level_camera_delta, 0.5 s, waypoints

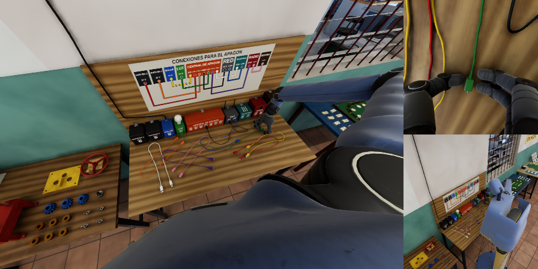R 481 883 677, 2 100 1, -54 0 84, 24, tips 0 -24 159, 15 22 160, -15 23 160. Base. Head -20 54. Camera 885, 0 81 58, 100 0 0

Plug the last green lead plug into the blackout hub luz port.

R500502500500500500492t500504500i500496501m500495500 B500500500
